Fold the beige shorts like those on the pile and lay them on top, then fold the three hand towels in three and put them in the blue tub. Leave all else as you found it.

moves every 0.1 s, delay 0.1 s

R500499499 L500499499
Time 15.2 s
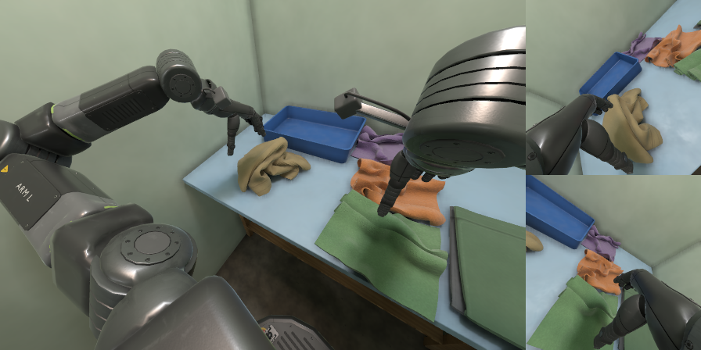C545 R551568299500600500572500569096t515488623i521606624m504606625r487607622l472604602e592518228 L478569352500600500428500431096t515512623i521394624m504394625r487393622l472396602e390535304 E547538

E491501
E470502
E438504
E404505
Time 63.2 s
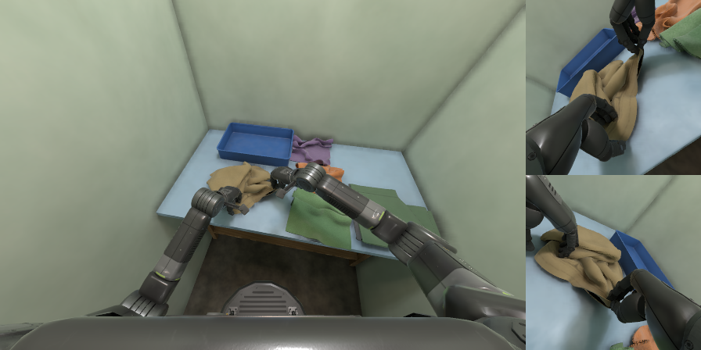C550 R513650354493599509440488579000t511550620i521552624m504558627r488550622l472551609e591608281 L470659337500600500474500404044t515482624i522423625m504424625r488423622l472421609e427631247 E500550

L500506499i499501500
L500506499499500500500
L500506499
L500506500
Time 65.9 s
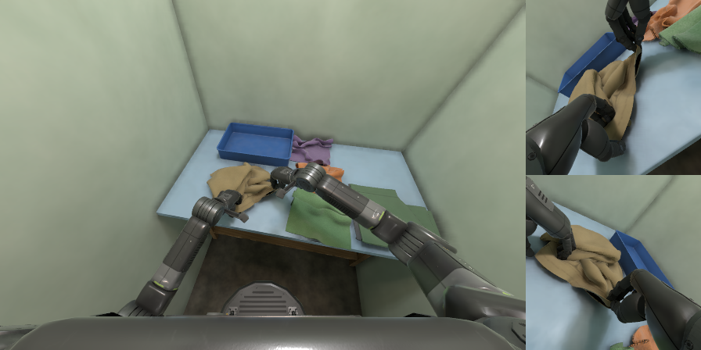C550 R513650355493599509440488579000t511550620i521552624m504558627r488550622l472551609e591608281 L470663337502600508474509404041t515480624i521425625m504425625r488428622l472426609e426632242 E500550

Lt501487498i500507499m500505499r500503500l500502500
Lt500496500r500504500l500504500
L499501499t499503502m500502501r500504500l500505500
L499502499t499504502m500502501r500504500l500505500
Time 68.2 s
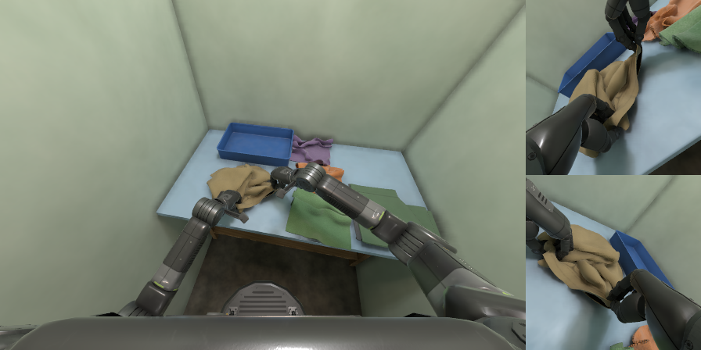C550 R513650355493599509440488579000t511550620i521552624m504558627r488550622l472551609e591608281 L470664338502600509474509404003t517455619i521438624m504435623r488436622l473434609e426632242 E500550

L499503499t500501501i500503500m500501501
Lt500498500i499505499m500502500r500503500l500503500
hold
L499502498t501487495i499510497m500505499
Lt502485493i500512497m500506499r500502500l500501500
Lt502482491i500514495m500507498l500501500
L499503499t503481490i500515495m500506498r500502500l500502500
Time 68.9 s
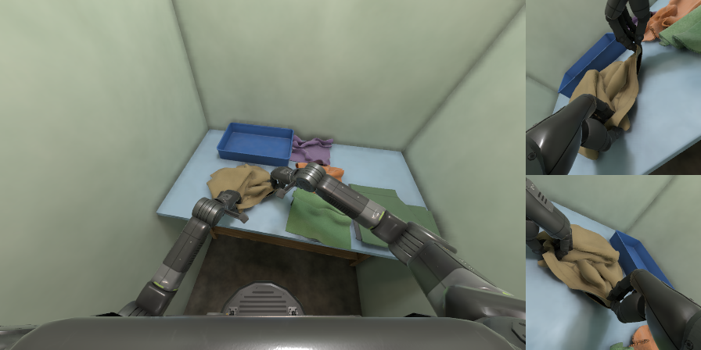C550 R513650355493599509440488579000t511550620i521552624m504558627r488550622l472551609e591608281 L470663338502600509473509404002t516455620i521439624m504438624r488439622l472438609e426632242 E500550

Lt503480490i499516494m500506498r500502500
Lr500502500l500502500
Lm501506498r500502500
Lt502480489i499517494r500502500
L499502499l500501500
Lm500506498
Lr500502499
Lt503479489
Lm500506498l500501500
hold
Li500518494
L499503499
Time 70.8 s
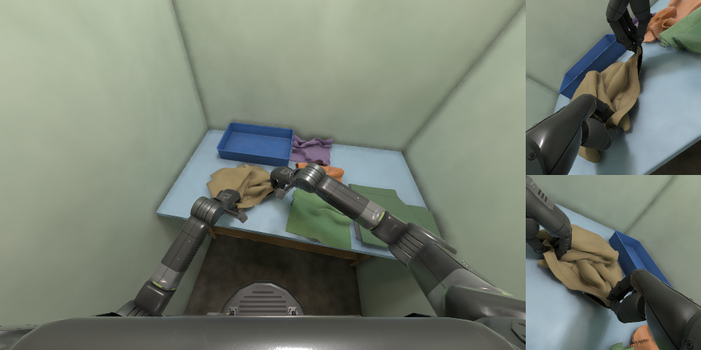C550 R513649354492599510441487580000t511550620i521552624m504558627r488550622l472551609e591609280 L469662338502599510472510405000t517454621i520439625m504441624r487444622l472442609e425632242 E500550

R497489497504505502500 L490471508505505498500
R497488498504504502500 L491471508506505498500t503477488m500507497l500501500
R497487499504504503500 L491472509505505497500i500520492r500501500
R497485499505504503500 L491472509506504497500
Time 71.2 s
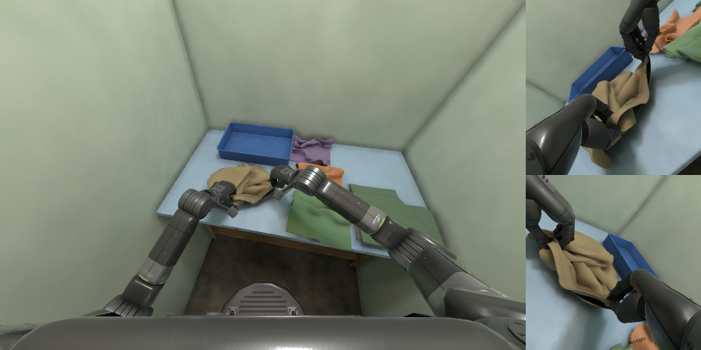C550 R512646354490598515446482582000t511550620i521552624m504558627r488550622l472551609e591610278 L466651341506599516465517408000t516454621i519439626m504442624r487445622l472443609e419630246 E500550

R496483499506505504500 L490472510507503497500
R495481499507505504500 L491473510508503497500
R494479500507504504500 L490473511508503496500
R494477500508504504500 L490473511508503496500
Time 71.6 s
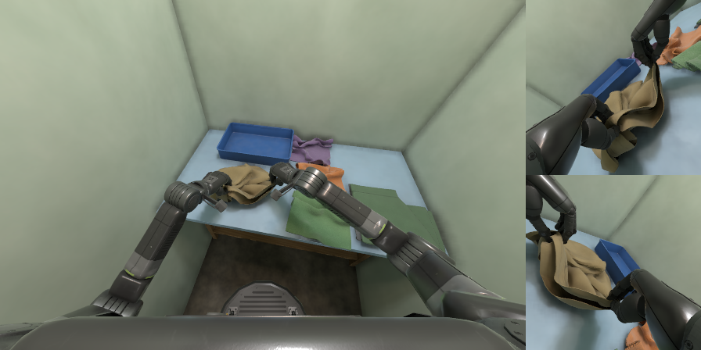C550 R510640354486596523453473584000t511550620i521552624m504558627r488550622l472551609e591613275 L462641346511596525462527412000t516454621i519439626m503443624r487446622l472444609e413627248 E500550

R494476500508504504500 L489473512508502496500
R494474500509505504500 L490474512509502496500t503477488
R493473500509504504500 L491474512509502496500
R493472500509504504500 L491474512509502496500
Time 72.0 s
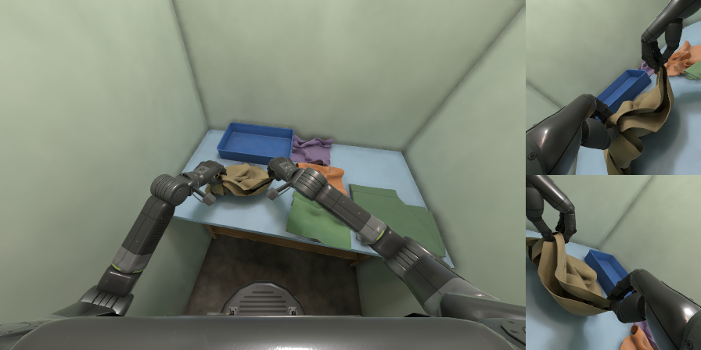C550 R508630355483592535459461583000t511550620i521552624m504558627r488550622l472551609e588615274 L459630351517592535460538417000t516454621i519439626m503443624r487446622l472444609e408624250 E500550

R495472501509504504500 L492473512509502496500
R496472501509503504500e494503500 L494473512508502495500
R497473500508503504500e496501501 L496473511508502496500
R498472500508503503500 L498473511507501496500
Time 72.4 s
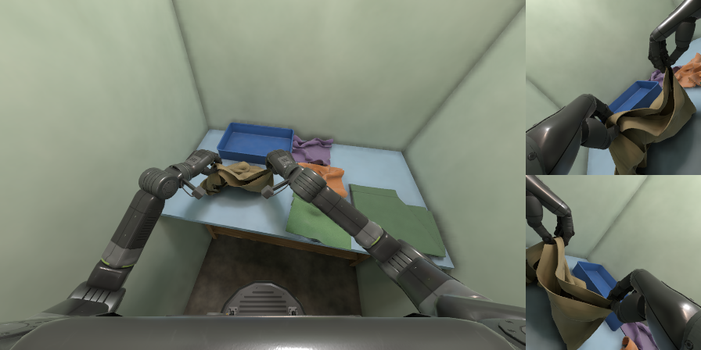C550 R505619356480586546466450579000t511550620i521552624m504558627r488550622l472551609e585617273 L456620356523587545460550423000t516454621i519439626m503442624r487446622l472444609e404622252 E500550

R499472500507503503500 L499473511507501497500
R500473501507502502500 L499473510506501496500
R501473502506502503500 L500472510506501497500
R502473503506502502500 L500472510506501497500
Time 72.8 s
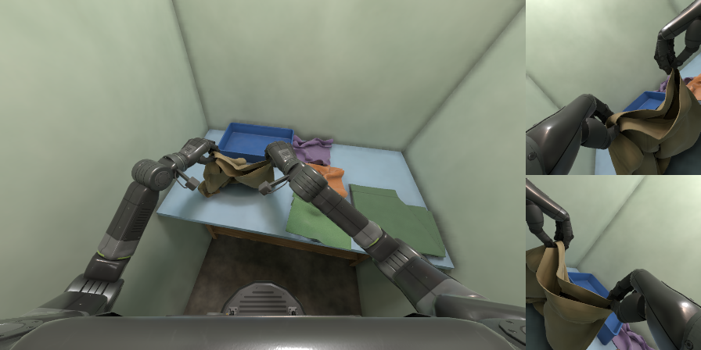C550 R504609356479581555471441575000t511550620i521552624m504558627r488550622l472551609e583617274 L455610361528581552462559429000t516453621i519439626m503442624r487446622l472444609e403620256 E500550

R502472503506502502500 L501472510506501497500
R502472504506502502500 L501472510506501497500e503496514
R502473505506502502500 L502472509505501497500i501521492m501507497
R503472506506501502500 L502471510505501497500
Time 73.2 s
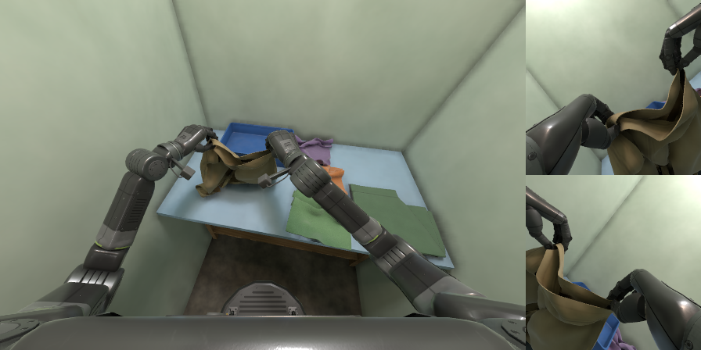C550 R505598358478575562475434571000t511550620i521552624m504558627r488550622l472551609e582617276 L455599366532575557463566434000t516453621i519438626m503443624r487446622l472444609e403618261 E500550

R503471506506501502500 L501471510505500497500l500501500
R504471507505501502500e499491512 L501471510505500497500
R504470507505501502500e499490513 L502471509505501497500
R505472507505501502500e499490512 L502472509505501498500r500501500
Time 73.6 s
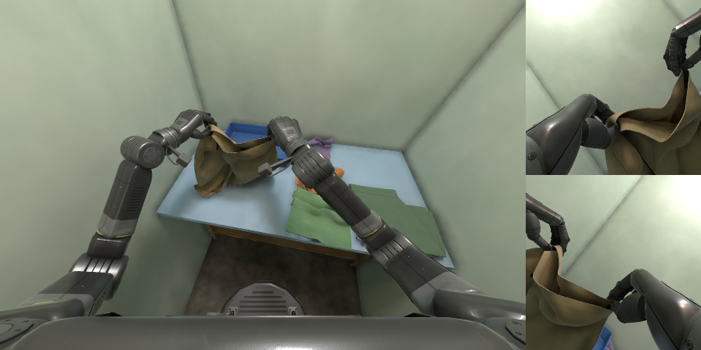C550 R506587361477570568477428566000t511550620i521552624m504558627r488550622l472551609e580614280 L456588370535570562466571439000t517453621i520438626m504443624r487446622l472445609e404615267 E500550

R504474506504501501500e498491511 L502474508504500498500t502477488
R504478505503501501500e499492510 L502478506503500498500
R503483504503501501500 L502483504
R502489502 L501489502i500522492
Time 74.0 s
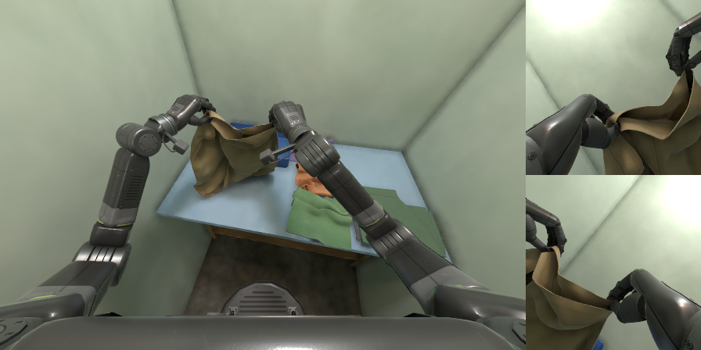C550 R507577365477566572480425562000t511550620i521552624m504558627r488550622l472551609e580610285 L456578374538566565467575443000t517453621i520438626m504443624r487447622l472445609e405612273 E500550

L501494500501500500500m501508497
R501497499 Lt502477487
hold
Lt502476487i499523491m500508496r500501500l500501500
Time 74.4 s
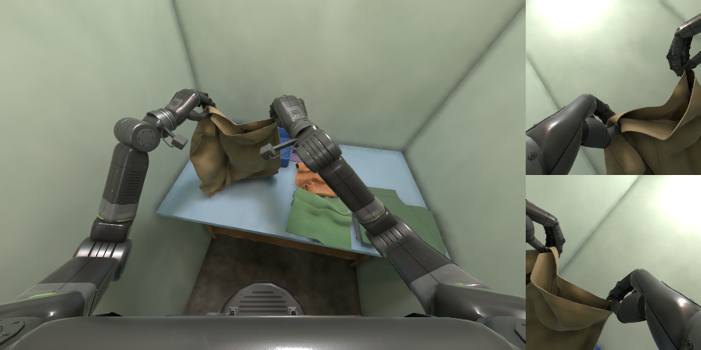C550 R507575365477564573480424561000t511549620i521552624m504558627r488550622l472551609e580610286 L456576375538565566468576444000t517453622i520438626m504443625r487447622l472445609e405611275 E500550

hold
hold
L501498499
R501499498 L501498498
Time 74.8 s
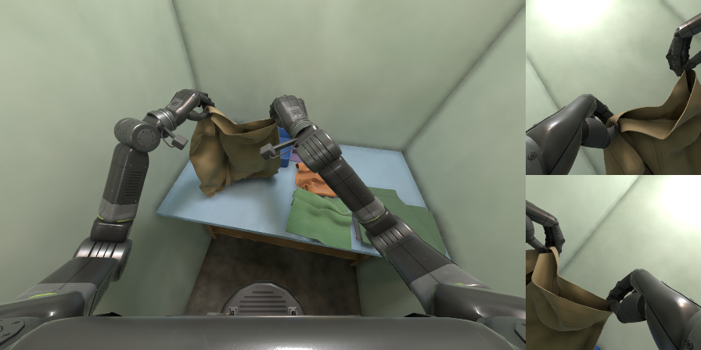C550 R507574366477564573480424561000t511549620i521552624m504558627r488550622l472551609e580609286 L456576375538565566468576444000t516453621i517438626m503443624r487448622l472446609e405611275 E500550

hold
L501498498
hold
L501498499
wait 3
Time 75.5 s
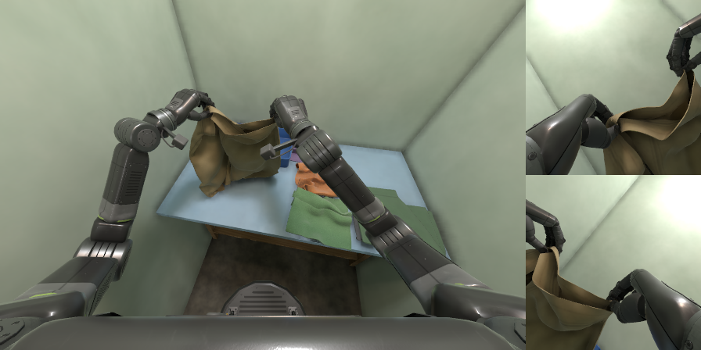C550 R507575365477564573480424561000t511549620i521552624m504557627r488550622l472551609e580610286 L457576375538565566468576444000t516453621i517438626m503443624r487448622l473446609e405611275 E500550

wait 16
R501495498501500500500 L502500497
R501490497502500501500 L504502495501499500500
R501483497504501502500 L506505492501499499500
R500479496505501502500 L508507490501498499500
R499477496506501502500 L509508489502498499500
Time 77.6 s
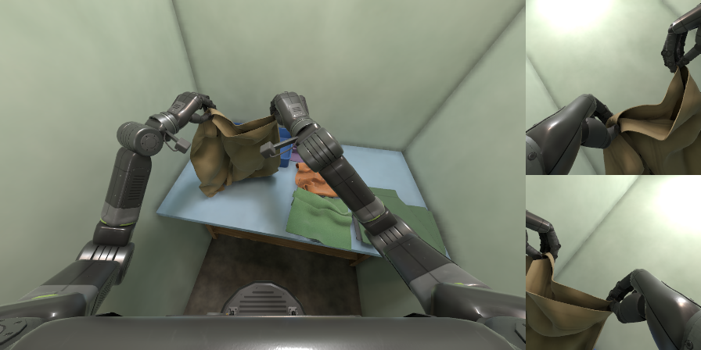C550 R507571365476562575482421559000t511549620i521552624m504557627r488550622l472551609e579609286 L458577373538564567469577444000t516453621i517438626m503443624r487448622l473446609e406613273 E500550

R499477497506501501500 L510507489
R499478497505501501500 L510507490502499499500
R499478497505501502500 L511506491
R498478497505501502500 L511506491501500499500
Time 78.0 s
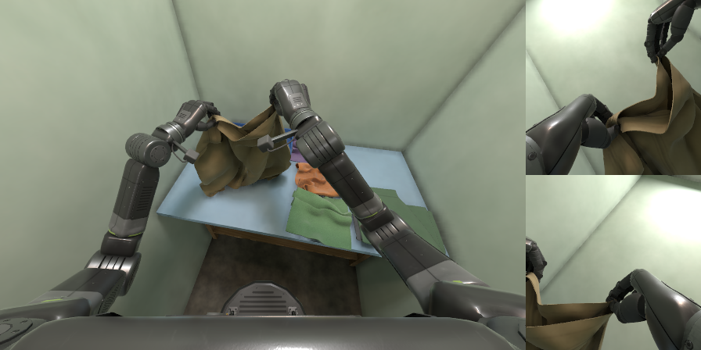C550 R507562364476556580484417553000t511549620i521552624m504557627r488550622l472551609e577608289 L462581369537562569471578445000t516453621i517438626m503443624r487448622l473446609e410618269 E500550

R498478497505502502500e494493508 L512504490502500499500
R497477497505502501500e493492509 L513505490
R496477497505501501500e492493509 L513505491502500500500
R496478497505501501500e490494509 L514505491502500499500
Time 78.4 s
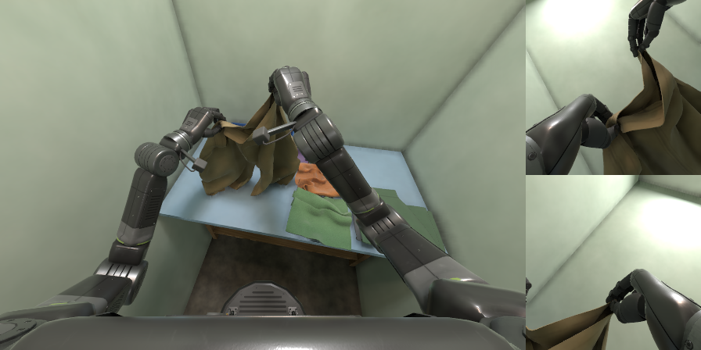C550 R505553364477550584487413548000t511549620i521552624m504557627r488550622l472551609e574606292 L466583366538560570472580447000t516453621i517438626m503443624r487448622l473446609e413621266 E500550

R496478497505501501500e490494509 L515504491502500499500
R495480497504501501500e490493508 L514503492502500499500
R495482498504501501500e491493507 L512502493
R496486499503501501500e496492507 L509501494
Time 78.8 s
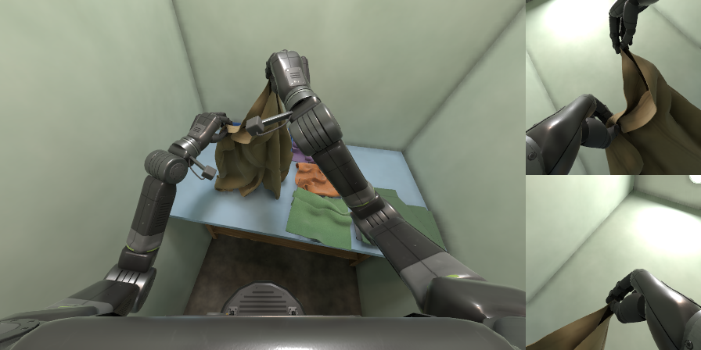C550 R503545364478545587488411543000t511549620i521552624m504557627r488550622l472551609e570603295 L472585364538558572473581449000t516453621i517438626m503443624r487448622l473446609e418624263 E500550

R498490499502501501500e501492506 L507500496501500500500
hold
R500497498 L502499498
hold
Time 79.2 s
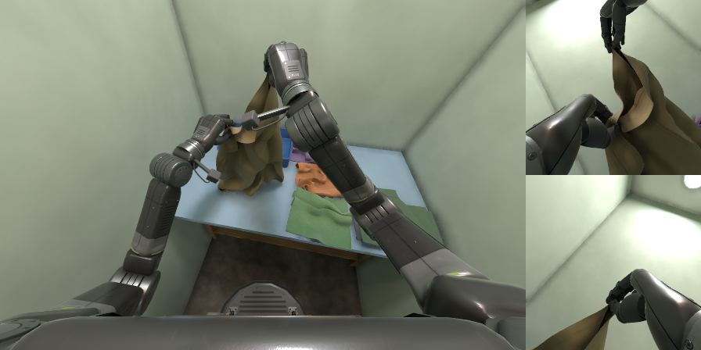C550 R503542364478542588490409541000t511549620i521552624m504557627r488550622l472551609e569600298 L474585363539557572473582449000t516453621i517438626m503443624r487448622l473446609e421626261 E500550

hold
hold
hold
L501499499
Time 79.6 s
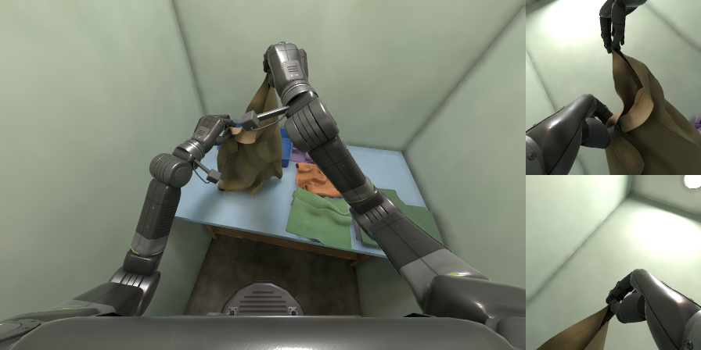C550 R502542364478542588490409541000t511549621i521552624m504557626r488550622l472551609e569600298 L474586362539557572473582449000t516453621i517438626m503443624r487448622l473446609e421626261 E500550

hold
hold
hold
hold
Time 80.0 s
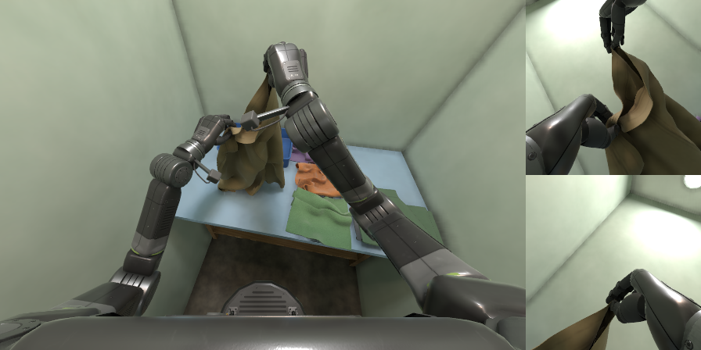C550 R502542364478542588490409541000t511549620i521552624m504557627r488550622l472551609e569600298 L474586362539557572473582449000t516453621i517438626m503443624r487448622l473446609e421626261 E500550

Lt503479489i503521492m501507497
Lt502486494i503517494m501504498
Rt507522488 Lt501489495i503515495
Lt499494497i502512496m501503499r500498500l500498500
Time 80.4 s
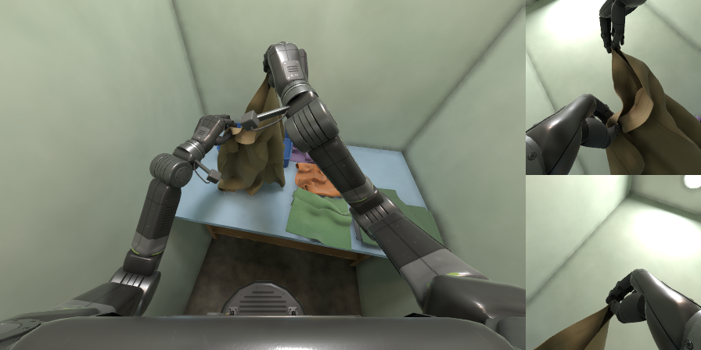C550 R502542364478542588490409541000t511549620i521552624m504557627r488550622l472551609e569600298 L474586362539557572473582449000t517454622i519438626m504443625r487448622l473446609e421626261 E500550

Lt498503501i501507498m500501500r500495500l500496500
Lt497510503i500504499m500499501r500494500l500494500
Lt497512502i500501499m500497500r500494500l500494500
L500499499t497512501i500499499m500495500r500495500l500494500
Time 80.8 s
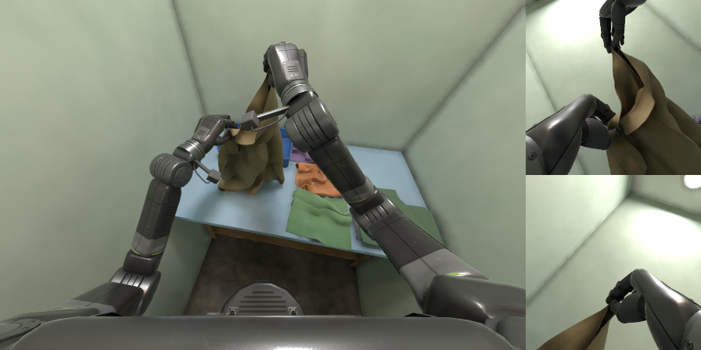C550 R502542364478542588490409541000t511549621i521552624m504557627r488550622l472551609e569600298 L474586362539557572473582449004t516461624i521441626m504443625r487443622l473441609e421626261 E500550

Lt498509500i500497500m500496500
Li500498500m500498500r500498500
Lt500503500i500497500m500497500r500497500l500497500
Lt501499500r500497500
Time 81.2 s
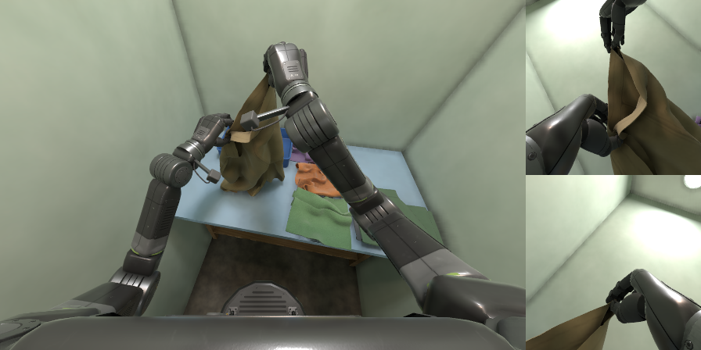C550 R502542364478542588490409541000t511549620i521552624m504557627r488550622l472551609e569600298 L474586363539557572473582450018t514472624i521439625m504439625r487439622l473436609e421626261 E500550

Lt501500500i500496500m500496500r500496500l500496500
Lt501500500i500496500m500497500r500496500l500496500
Ll500497500
hold
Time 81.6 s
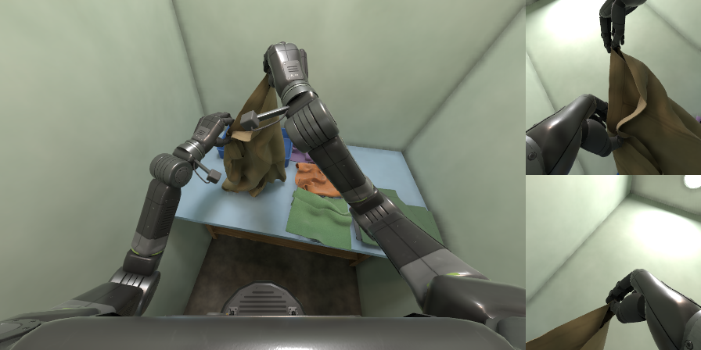C550 R502542364478542588490409541000t511549620i521552624m504557627r488550622l472551609e569600298 L474586363539557572473582449023t515472625i521435625m504435625r487434622l473432609e421626261 E500550

Lt500502500i500498500m500498500r500498500l500498500
Lt500503500i500497500m500497500r500497500l500497500
hold
hold
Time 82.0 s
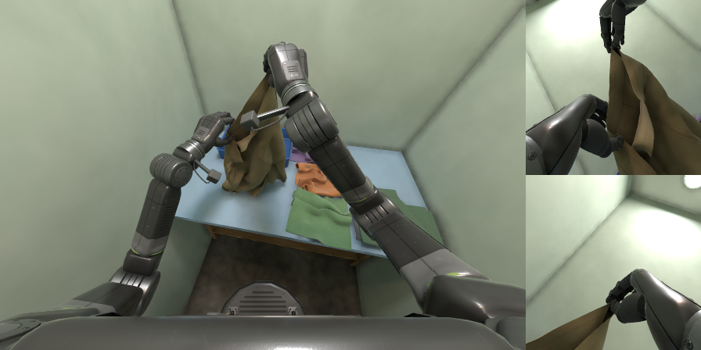C550 R502542364478542588490409541000t511549620i521552624m504557627r488550622l472551609e569600298 L474586363539557572473582449027t515474625i521432625m504432625r487431622l473429609e421626261 E500550

Lt500502500i500498500m500498500r500498500l500498500
Lt500503500i500498500m500497500r500497500l500497500
Li500498500l500498500
hold
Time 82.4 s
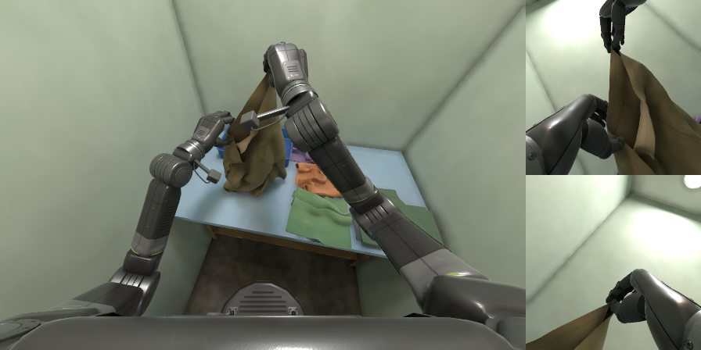C550 R502542364478542588490409541000t511549620i521552624m504557627r488550622l472551609e569600298 L474586363539557572473582450033t515477625i521429625m504429625r487429622l473426609e421626261 E500550

L500499498t500502500i500498500m500498500r500498500l500498500
L497499496t500503500i500497500m500497500r500497500l500497500
L494499493500499499500t500502500m500498500r500498500
L488499488500498499500t500505500i500495500m500496500r500496500l500496500
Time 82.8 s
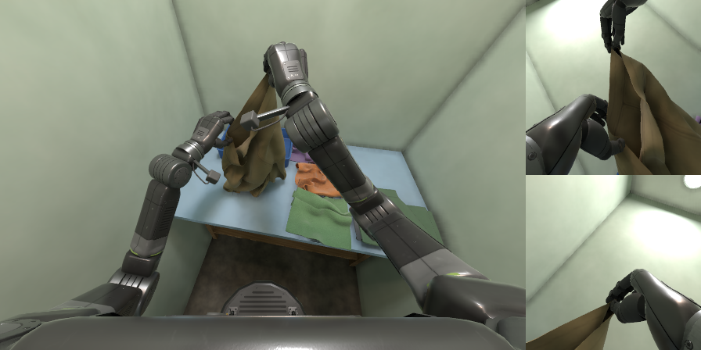C550 R502542364478542588490409541000t511549620i521552624m504557627r488550622l472551609e569600298 L473586362538557572473582449038t515480625i521427625m504426625r487426622l473424609e420626261 E500550

L484499485500497500500t500502500i500498500m500498500r500498500l500498500
L481499483500497501500t500505500i500495500m500495500r500495500l500495500
L482499484500497500500t500502500i500499500m500498500r500498500l500498500
L482500486500497500500t500505500i500496500m500495500r500495500l500495500
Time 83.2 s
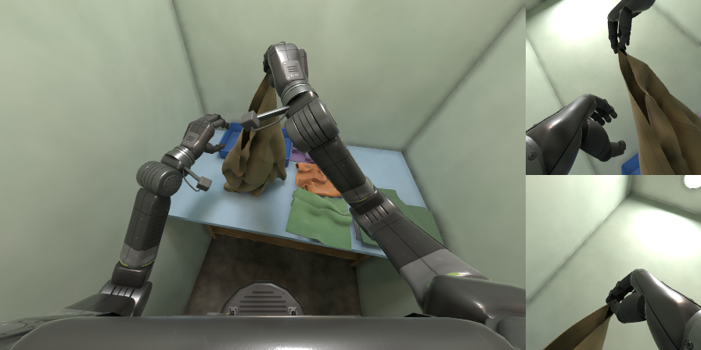C550 R502542364478542588490409541000t511549620i521552624m504557627r488550622l472551609e569600298 L467586356536557574475582449046t515483625i521422625m504423625r487422622l473420609e417627255 E500550

L482502488500497500500t500502500i500498500m500498500r500498500l500499500
L482505489500497500500t500504500i500496500m500496500r500496500l500496500
L482507489500497500500t500502500i500498500m500499500r500499500l500499500
L482510490500497500500t500504500i500497500m500497500r500497500l500497500
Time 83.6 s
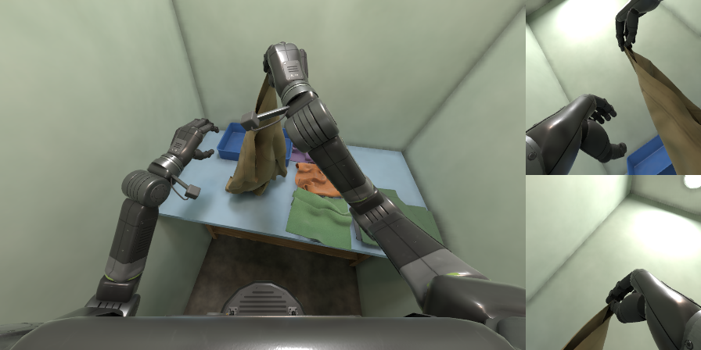C550 R502542364478542588490409541000t512550620i521552624m504557627r488550622l472551609e569600298 L459587352533557575477582447053t515487625i521419625m504419625r487418622l473416609e413627248 E500550

L481511491500497500500t500502500
L482512492500497500500t500502500i500498500m500497500r500497500l500498500
L485511493500497500500
L488509495i500499500m500499500
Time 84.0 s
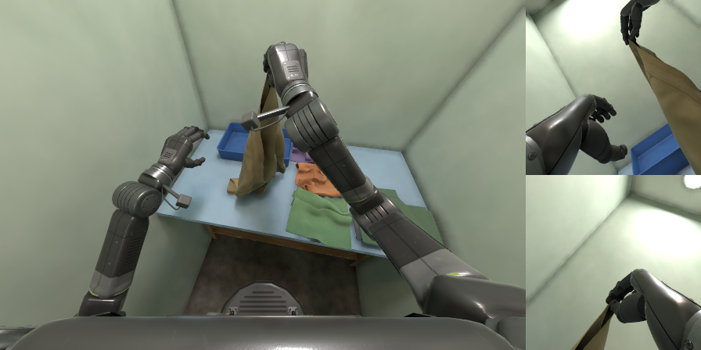C550 R502542364478542588490409541000t511550620i521552624m504557627r488550622l472551609e569600298 L452592349530557576480582446058t515490625i521417625m504416625r487416622l473414609e409626239 E500550

L492506497
L496502498500499501500
hold
L501499499
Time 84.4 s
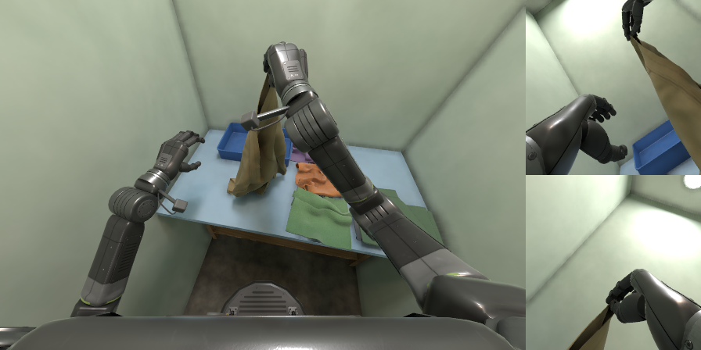C550 R502542364478542588490409541000t511550620i521552624m504557627r488550622l472551609e570600298 L448594348528557577480582446059t515490625i521416625m504416625r487415622l473413609e407626235 E500550

L501499499500500500500
hold
hold
hold
